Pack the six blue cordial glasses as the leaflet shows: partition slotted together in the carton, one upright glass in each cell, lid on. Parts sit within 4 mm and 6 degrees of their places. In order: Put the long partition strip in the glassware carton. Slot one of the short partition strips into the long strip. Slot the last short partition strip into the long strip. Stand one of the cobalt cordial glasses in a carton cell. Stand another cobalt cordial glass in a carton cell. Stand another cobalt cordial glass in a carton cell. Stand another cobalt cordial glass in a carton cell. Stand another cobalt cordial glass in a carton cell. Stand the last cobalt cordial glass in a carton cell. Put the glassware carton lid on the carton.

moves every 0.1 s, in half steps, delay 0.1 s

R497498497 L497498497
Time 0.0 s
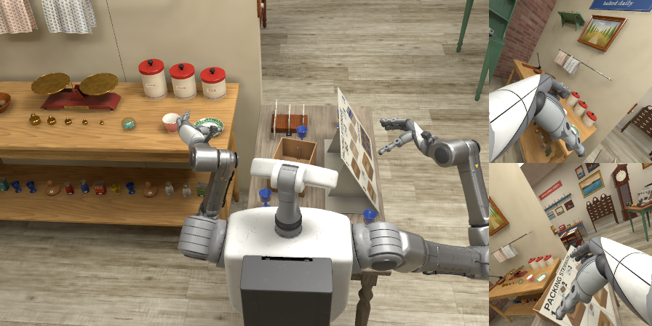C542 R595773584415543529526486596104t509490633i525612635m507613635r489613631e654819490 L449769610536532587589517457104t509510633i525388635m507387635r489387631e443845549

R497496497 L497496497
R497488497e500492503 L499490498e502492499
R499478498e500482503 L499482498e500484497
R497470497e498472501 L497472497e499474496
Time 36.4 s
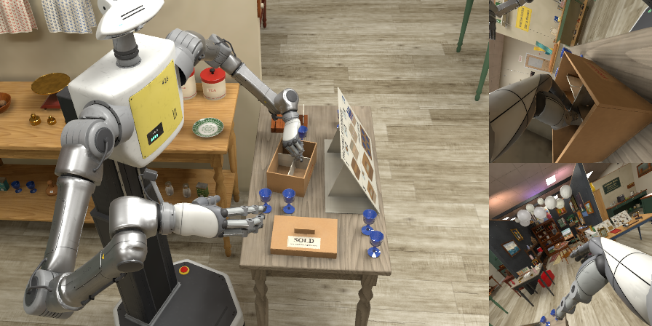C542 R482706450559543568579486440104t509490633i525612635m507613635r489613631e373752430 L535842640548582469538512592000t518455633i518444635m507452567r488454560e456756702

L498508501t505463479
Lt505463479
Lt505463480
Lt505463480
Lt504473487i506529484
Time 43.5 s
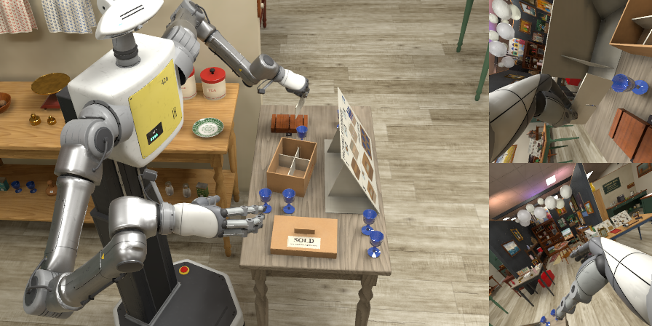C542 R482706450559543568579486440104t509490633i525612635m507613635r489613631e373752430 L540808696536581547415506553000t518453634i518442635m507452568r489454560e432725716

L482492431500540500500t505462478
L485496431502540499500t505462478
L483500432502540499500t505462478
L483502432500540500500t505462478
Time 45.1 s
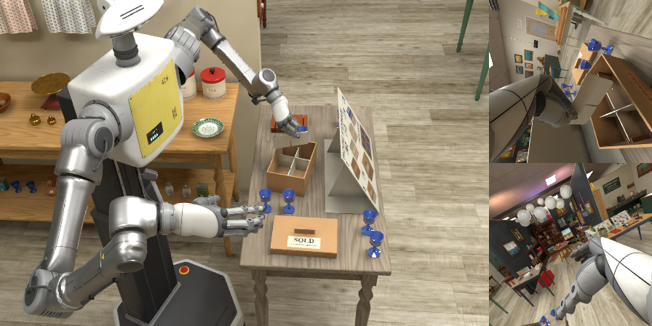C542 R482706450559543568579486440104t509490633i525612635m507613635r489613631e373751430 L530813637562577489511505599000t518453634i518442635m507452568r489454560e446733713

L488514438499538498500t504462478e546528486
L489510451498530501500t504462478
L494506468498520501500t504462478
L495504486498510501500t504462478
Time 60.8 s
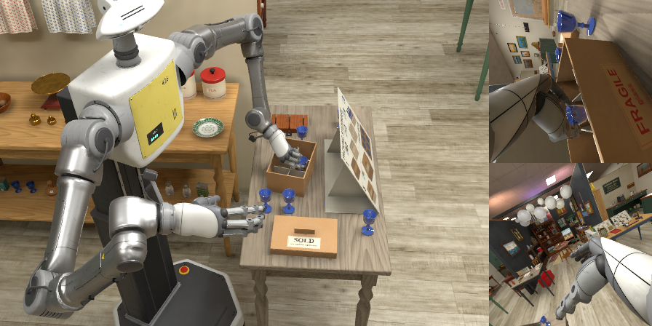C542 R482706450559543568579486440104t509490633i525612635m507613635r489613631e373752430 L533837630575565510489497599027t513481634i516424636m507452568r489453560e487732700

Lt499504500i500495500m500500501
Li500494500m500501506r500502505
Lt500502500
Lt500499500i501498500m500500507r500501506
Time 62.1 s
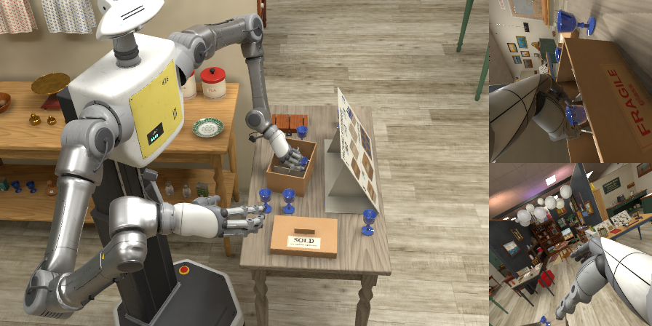C542 R482706450559543568579487440104t509490633i525612635m507613635r489613631e373752430 L533837630575565510489497599032t513483634i517416636m506453580r489456571e488732700

L497468497
L495454486t500504500i500496500
L494446468499498498500t499505500i499495500e511474501
L494450436499494498500i500496500
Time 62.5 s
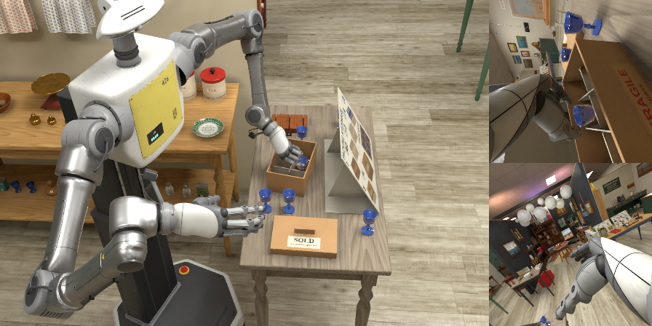C542 R482706450559543568579486440104t509490633i525612635m507613635r489613631e373752430 L533830628575565510489497599036t513485634i516413636m506453580r489456571e488727701

L499462408499492498500
L503474391500490500500
L512480389499490498500
L523486390499488498500e540580436
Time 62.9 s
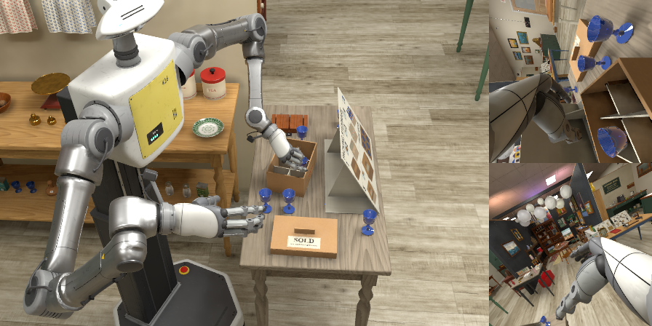C542 R482706450559543568579487440104t509490633i525612635m507613635r489613631e373752430 L533823609574565515483497599040t512488634i516411636m506453580r489456571e493738695

L533488392499488498500e546576425
L542490394499488498500e548570418
L552492401499488498500e545562415
L563494408499488498500e544552411
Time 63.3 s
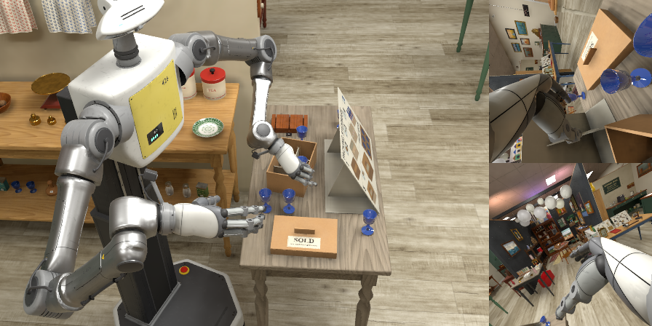C542 R482706450559543568579487440104t509490633i525612635m507613635r489613631e373752430 L541821587573565521475498597040t512488634i516410636m506453580r489456571e502753679

L571498414499488498500e544542411
L580500422497488500500e541532413
L587502429497488500500e540522415
L593506440497488500500e536514420
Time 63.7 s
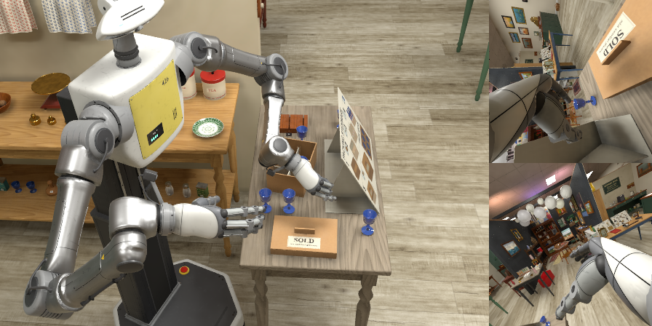C542 R482706450559543568579487440104t509490633i525612635m507613635r489613631e373751430 L556821570571565527466499594040t512488634i516410636m506453580r489456571e510760661

L597510450499488498500e532512424
L600516460497490497500e526510429
L596520469497492497500e521508436
L571524483497494500500e512508453
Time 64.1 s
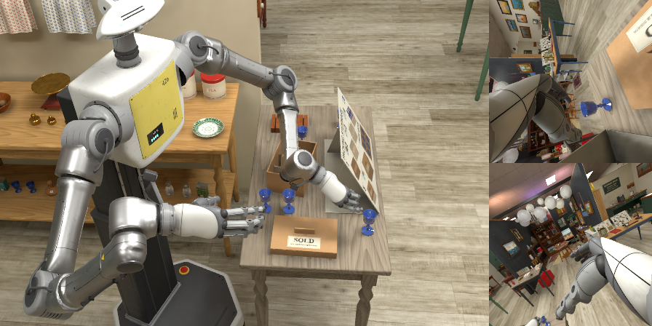C542 R482706450559543568579487440104t509490633i525612635m507613635r489613631e372752430 L576824560570564532459499591040t512488634i516411636m506453580r489456571e516762646

L541526496e503510470
L515516502
L504506505499500498500
hold
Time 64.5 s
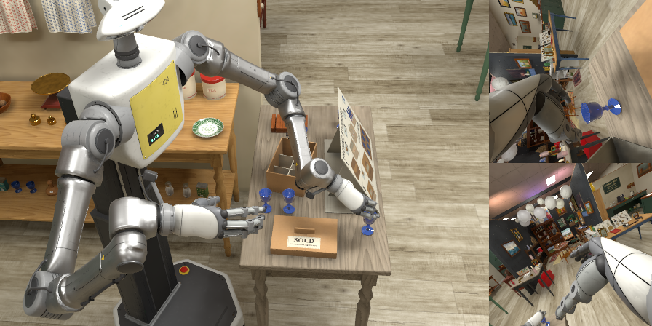C542 R482706450559543568579487440104t509490633i525612635m507613635r489613631e372752430 L584828558569565533457500590040t512488634i516410636m506453580r489456571e516763643

hold
hold
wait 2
L498498504
hold
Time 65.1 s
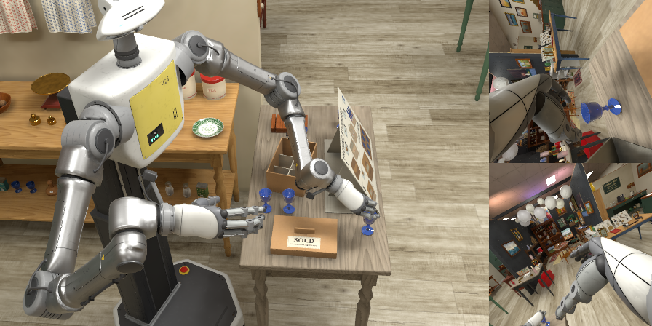C542 R482706450559543568579487440104t509490633i525612635m507613635r489613631e372752430 L584829558569564533457500590040t512488634i516411636m506453580r489456571e516763643

hold
hold
L501510504
L501522504t500498500
L498530504t501495500i500503500
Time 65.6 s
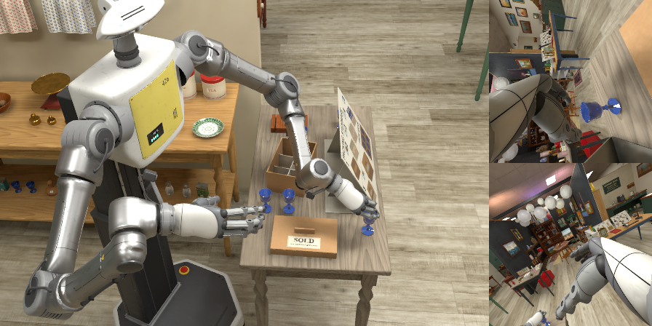C542 R482706450559543568579487440104t509490633i525612635m507613635r489613631e372752430 L584830558569564533457500590040t512488634i516411636m506453580r489456571e516764642

L500532503t501496500
L500528503500500500500i500504500
L497524503t500499500i500505500
L498512504t500499500i500505500
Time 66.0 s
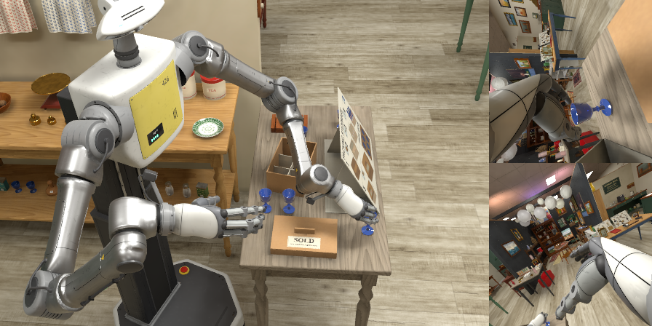C542 R482706450559543568579487440104t509490633i525612635m507613635r489613631e372752430 L585836558569564533456500590034t513484634i517414636m506453580r489456571e514767640

Lt501498500i500506500
Lt501497500i500506500
L498498501t501496500i500507500
Lt501496500i500507500
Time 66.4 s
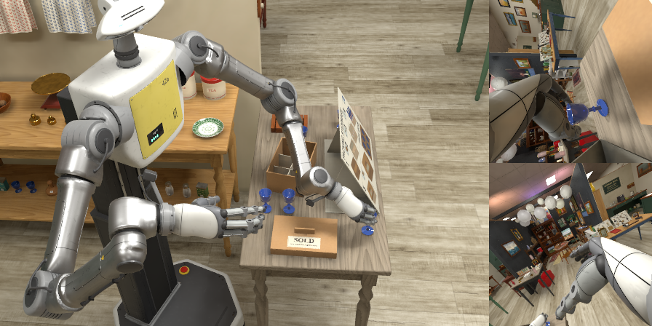C542 R482706450559543568579486440104t509490633i525612635m507613635r489613631e372752430 L584838559569564533456500590028t513481634i517421636m506453580r489456571e513768640

Lt501496500i500507500
Lt500498500i500504499
Lt501492499i501509498m500500498r500500498
L500496503t501486497i501514496m500500496r500500497
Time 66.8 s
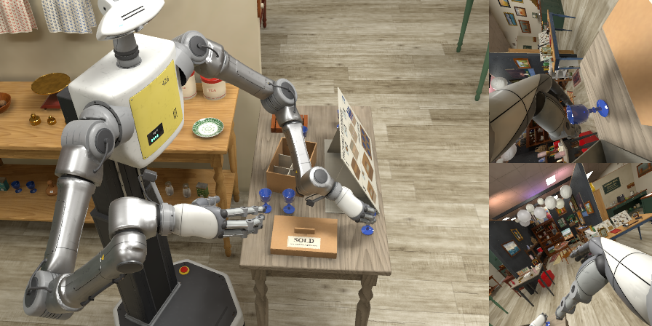C542 R482706450559543568579487440104t509490633i525612635m507613635r489613631e372752430 L584838558569565533456500590025t513480635i517425636m507453580r489456571e513768640

L497482503t501484497i501515496r500500497
L491466502500502500500t501483497i501516496m500500497r500500497e512480511
L469454504500512500500t501483497i502516496m500500497r500500497e513470533
L441448506500524500500t501484497m500500497r500500497
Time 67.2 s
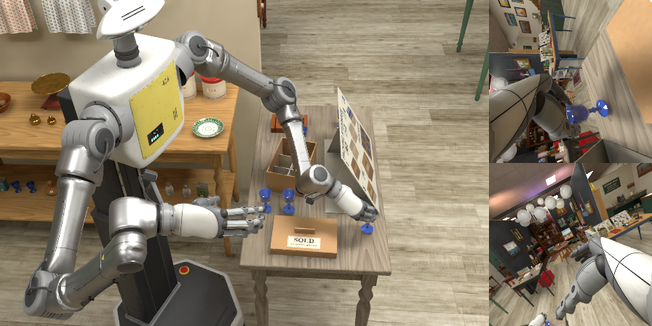C542 R482706450559543568579487440104t509490633i525612635m507613635r489613631e372752430 L583833558569564532458500591023t514479634i516426636m507453576r489456567e515764644

L421450513500532500500t501484497m500500497r500499497
L414456520500538500500t501484497m500500497r500499497
L415464527500540500500t501484497m500500497r500499497
L420468530500540500500t501484497m500500497r500499497e490452573
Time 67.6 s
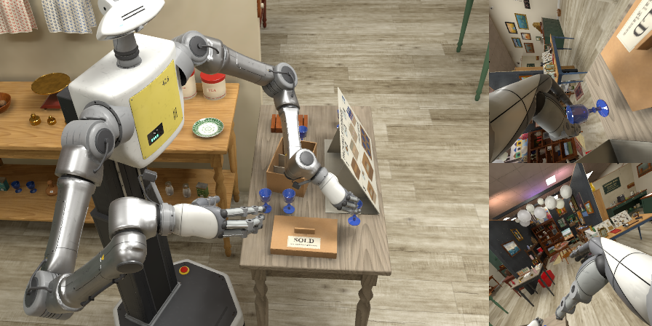C542 R482706450559543568579486440104t509490633i525612635m507613635r489613631e372752430 L567824560575564515480500598023t514479634i516426636m507453572r489455563e513757660

L427470535500540500500t500484497m500500497e490448570
L431472539500540500500t500484497m500499498r500499498
L435474544498540501500t500484497m500499498r500499499
L440474547498540501500t500484497
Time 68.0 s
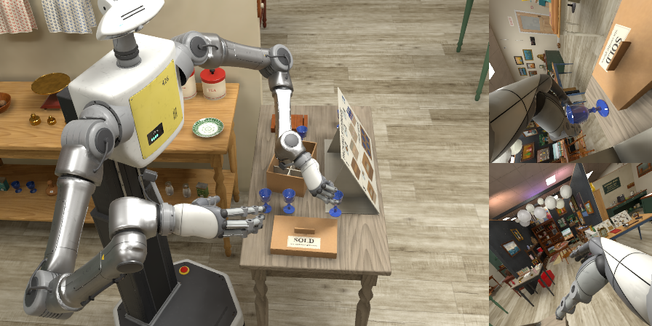C542 R482706450559543568579487440104t509490633i525612635m507613635r489613631e373752430 L553818566577564494508500600024t514479634i516426636m507452568r489454560e509747675

L444476552500542500500t500484497
L448478553500542500500t500484497
L451480556501542502500t500484497
L455482561501540502500t500484497
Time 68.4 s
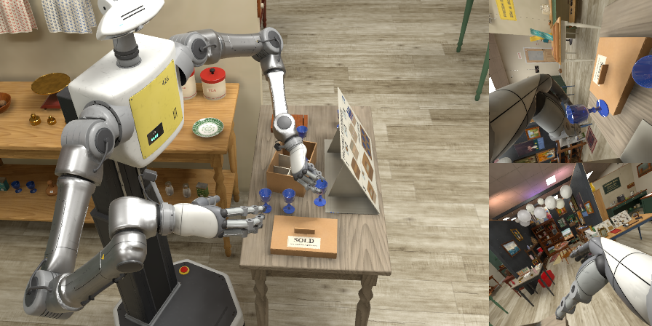C542 R482706450559543568579486440104t509490633i525612635m507613635r489613631e373752430 L541813575572564472537500593024t514479634i516426636m507451567r489454560e499740690

L461484568501540502500t500484497
L465484573500540500500t500484497
L469484577500540500500t500484497
L475486578500540500500t500484497
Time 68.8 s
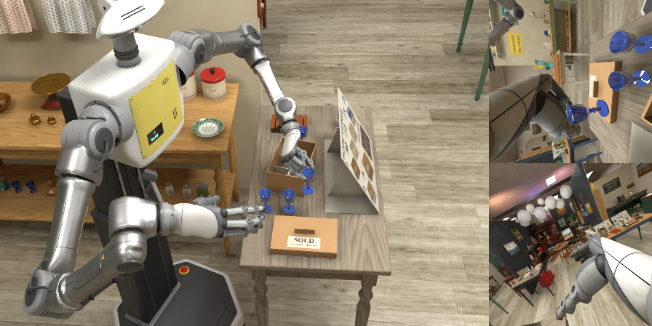C542 R482706450559543568579486440104t509490633i525612635m507613635r489613631e373752430 L533809588560565453562500579024t514479634i516426636m507451567r489454560e479743701

L482490582500540500500t500484497
L487492586500540500500t500484497
L491498587500538500500t500484497
L494506585500536500500t499484497
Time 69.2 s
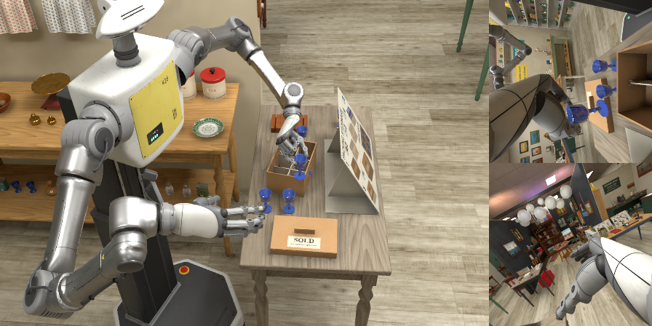C542 R482706450559543568579487440104t509490633i525612635m507613635r489613631e373752430 L528807605545565438581500558024t514479634i516426636m507451567r489454560e475737705

L499514565500526500500t499484497
L502518541500514500500t499484497
L500514518500506500500t499484497
Lt499484497
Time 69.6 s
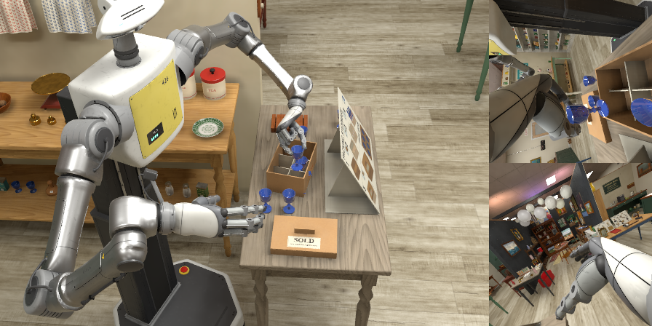C542 R482706450559543568579486440104t509490633i525612635m507613635r489613631e373752430 L528810616534564431590500545024t514479634i516426636m507451567r489454560e475737705

Lt499484497
Lt499484497
Lt499484497
Lt499484497
Lt499484497
L497498500t499484497
Lt499484497
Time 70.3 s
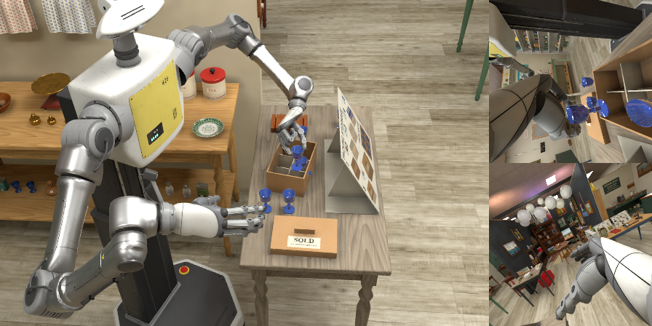C542 R482706450559543568579487440104t509490633i525612635m507613635r489613631e373752430 L528810616534564431590500544024t514479634i516426636m507451567r489454560e475737705

Lt499484497
Lt499484497
Lt499484497
L497504500502500499500t499484497
L495514497502500496500t498484497
L495528497502500496500t498484497
L494544500t498484497
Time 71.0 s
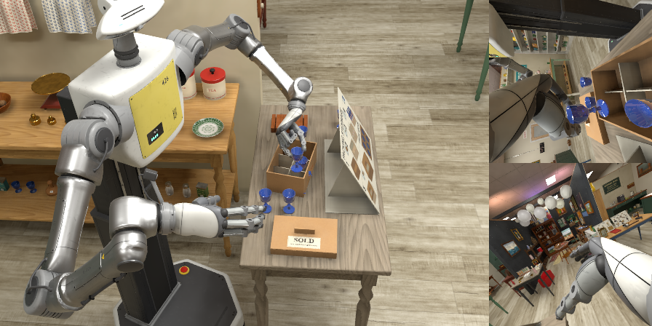C542 R482706450559543568579487440104t509490633i525612635m507613635r489613631e373752430 L527813615535564432590498544024t514479634i516426636m507451567r489454560e475739705

L497554500t498484497
L497562500t498484497
L498566501t498484497
L498566501502500499500t498484497
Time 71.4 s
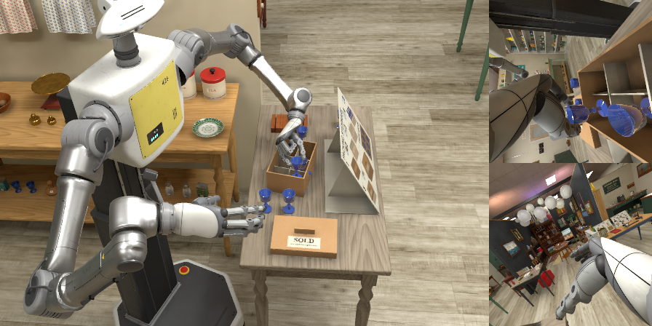C542 R482706450559543568579487440104t509490633i525612635m507613635r489613631e373752430 L527826615535564432590498544024t514479634i516426636m507451567r489454560e474748701

L497554500t498484497
L496538501t498484497
L498522501t498484497
L498516501t498484497
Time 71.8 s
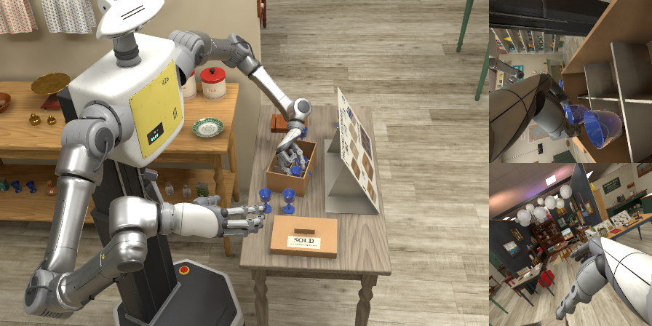C542 R482706450559543568579486440104t509490633i525612635m507613635r489613631e373752430 L527835615535564432590497544024t514479634i516426636m507451567r489454560e474754697

L497512500t499492499i501508499
Lt500501500i500501500
L498500501i500499500
hold
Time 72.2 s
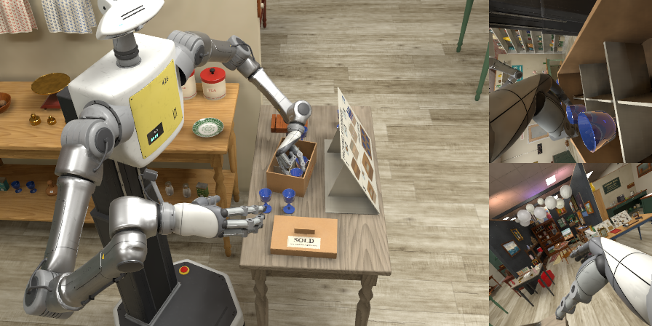C542 R482706450559543568579487440104t509490633i525612635m507613635r489613631e373752430 L527837615535564432590497544027t513481634i516424636m507451567r489454560e474755697

Lt500501500i500499500
hold
Lt499504500i500495500m500500501
Lt499503500i500493500m500501506r500502505
Lt500501500i500495500m500502508r500503507
Lt500498500m500502508r500502508
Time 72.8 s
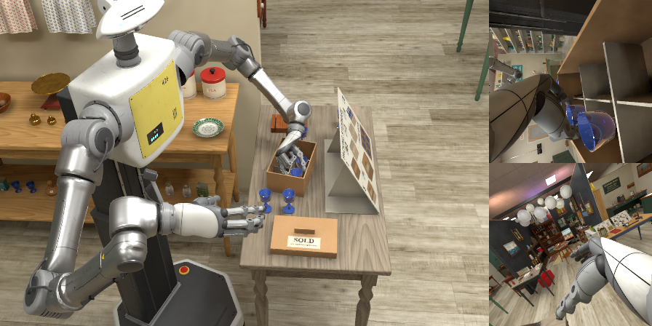C542 R482706450559543568579487440104t509490633i525612635m507613635r489613631e373752430 L527837616535564432590497544032t513484634i516418636m507452571r489455563e474755697

Lm500500506r500501506
Lt500497500m500499504
L495498504t500501500i500497500m500499503r500500502
L494496508
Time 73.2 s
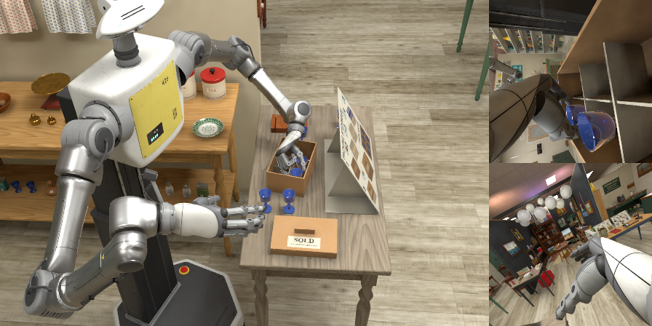C542 R482706450559543568579487440104t509490633i525612635m507613635r489613631e373752430 L527837616535564432590497544030t513481634i516417636m507453579r489457570e474755697

L494486508r500500501
L497474505t500499500i500501500
L496460511500498500500t499503500i500498500
L494448521500494500500t499505500i500495500
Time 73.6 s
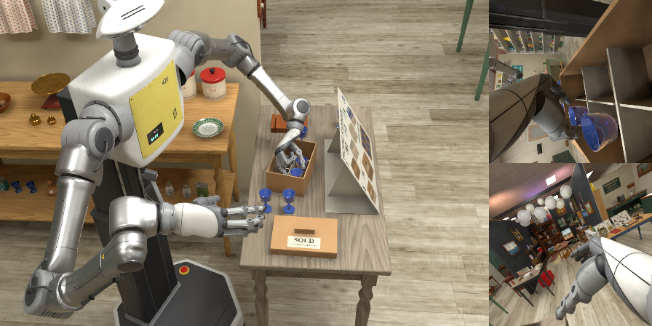C542 R482706450559543568579486440104t509490633i525612635m507613635r489613631e373752430 L526834617535565432590497544032t513483634i516415636m507453580r489457571e473751699

L493450546500484500500
L492460573497472500500
L495472592497464500500
L501480595497462500500
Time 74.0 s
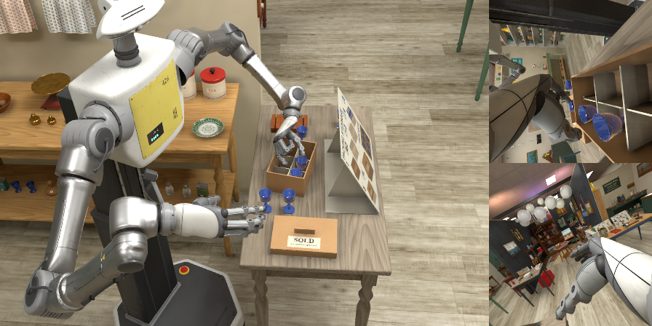C542 R482706450559543568579487440104t509490633i525612635m507613635r489613631e373752430 L526824628544565438583497556040t512488634i516410636m507453580r489457571e463741708

L509486593499462498500
L517490589500460500500
L523492587500460500500
L524494585499460498500
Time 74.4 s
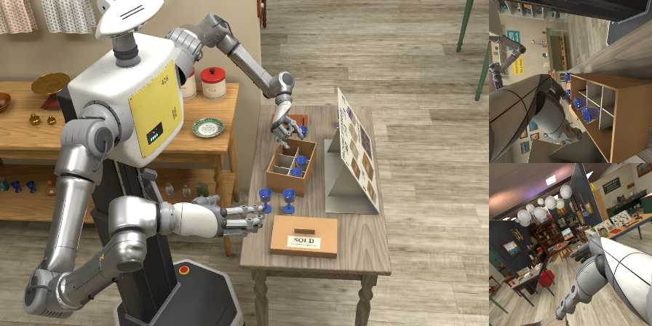C542 R482706450559543568579486440104t509490633i525612635m507613635r489613631e373752430 L529822648559565452565498576040t512488634i516410636m507453580r489457571e451737712

L527496585499460498500
L531496584499460498500
L539498580500458500500
L543498577500458500500
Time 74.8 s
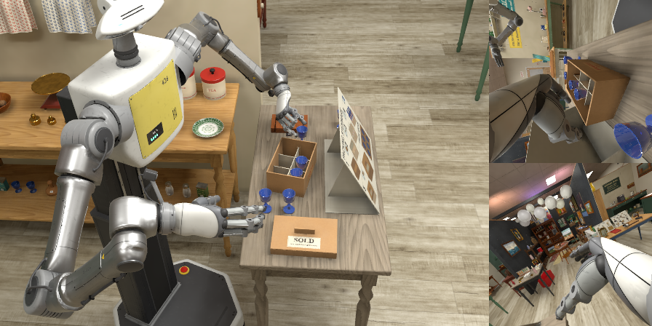C542 R482706450559543568579486440104t509490633i525612635m507613635r489613631e373752430 L536821665570565469541499591040t512488634i516410636m507453580r489457571e444738712

L549500574500460497500
L552500571500460497500
L556500568500458500500
L559502565500458500500
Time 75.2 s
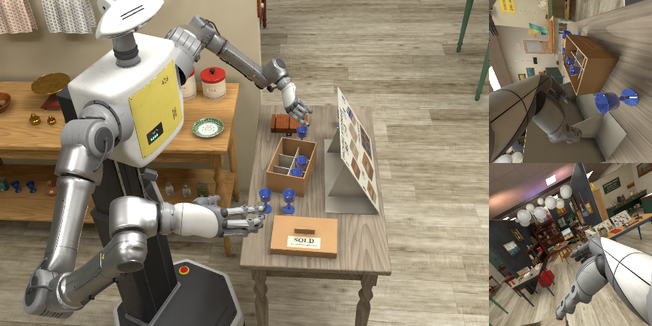C542 R482706450559543568579487440104t509490633i525612635m507613635r489613631e373752430 L547821681576565489515499599040t512488634i516410636m507453580r489457571e443741711

L567504561502460499500
L571506560500460497500
L578506556499460498500
L583510552500458500500
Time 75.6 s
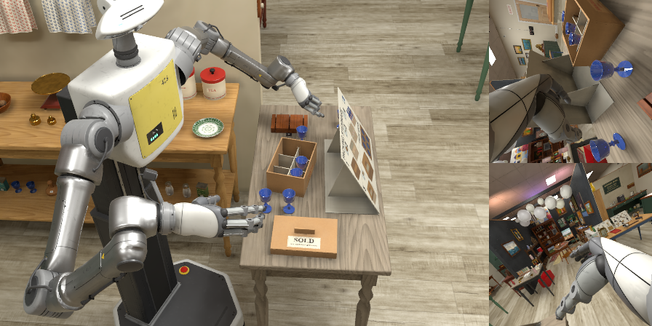C542 R482706450559543568579486440104t509490633i525612635m507613635r489613631e373752430 L561822694576565510487500599040t512488634i516410636m507453580r489457571e449747708

L585514545502460499500
L584520538502464499500
L568524529500472500500
L544526517500482500500
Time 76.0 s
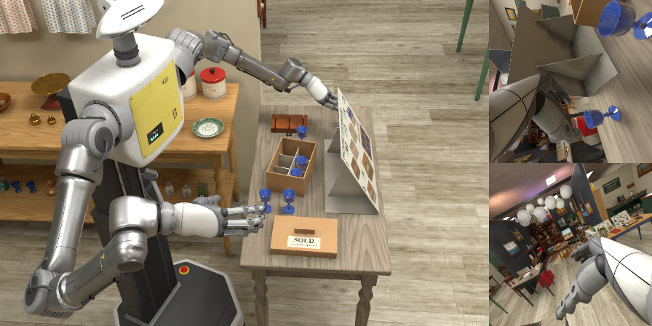C542 R482706450559543568579486440104t509490633i525612635m507613635r489613631e373752430 L579825704571565529462500593040t512488634i516410636m507453580r489457571e461754702

L519520507502490499500
hold
hold
hold
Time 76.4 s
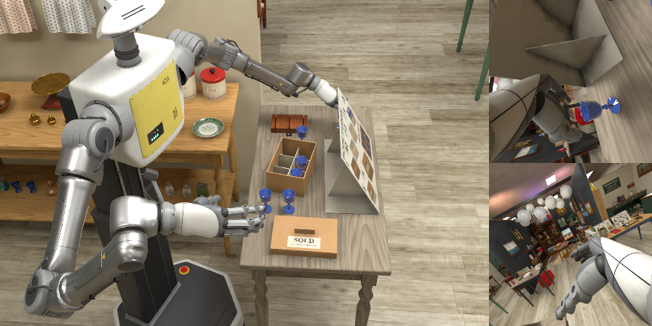C542 R482706450559543568579486440104t509490633i525612635m507613635r489613631e373752430 L583829706569564533456500590040t512488634i516410636m507453580r489457571e463757699

L499500498
L499510498
L499520498498500501500t500498500
L497528500t501495500i501503500
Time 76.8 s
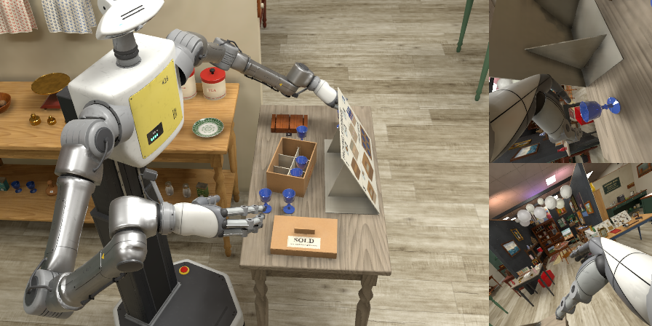C542 R482706450559543568579487440104t509490633i525612635m507613635r489613631e373752430 L583830706569564533456500590040t512488634i516410636m507453580r489457571e464758698

L497528500
L496526498t500498500
L499520498t500499500i499505500
L497512500t500499500
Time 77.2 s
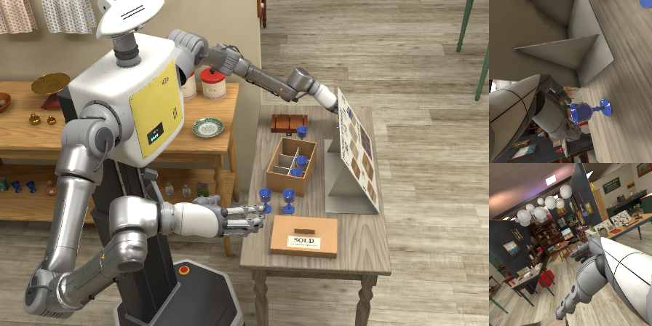C542 R482706450559543568579486440104t509490633i525612635m507613635r489613631e373752430 L583836705569565533456500590034t513483634i517413636m507453580r489457571e465762695

Lt501498500i500505500
Lt500497500i500506500
Lt500497500i500507500
Lt501496500i500507500
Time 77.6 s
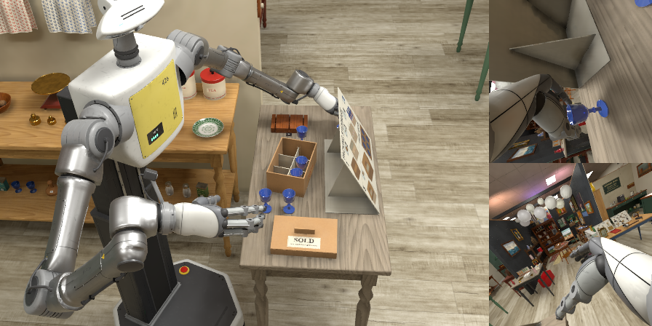C542 R482706450559543568579486440104t509490633i525612635m507613635r489613631e373752430 L583838706569565533456500590028t513481634i516420636m507453580r489457571e465763695

Lt501496500i500508500
Lt500499500i500504499
Lt500494499i501509498m500500499r500500499
L497496500t501488498i502513497m500500496r500500497
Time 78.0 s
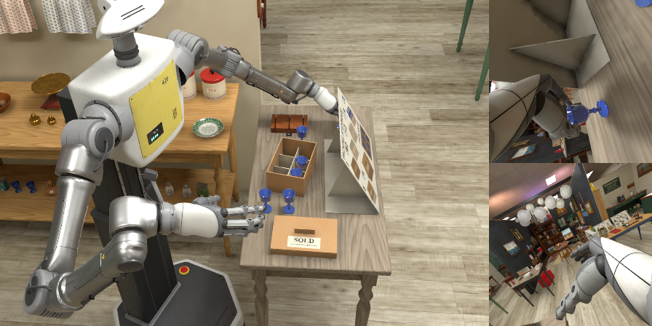C542 R482706450559543568579487440104t509490633i525612635m507613635r489613631e373752430 L583838706569565533456500590026t513481635i516424636m507453580r489457571e465763695

L497484500t501483497i502515496
L494468500t501484497m500500497r500500497
L469452498t501483497i501515496m500500497r500500497
L440444492t501483497m500500497r500500497
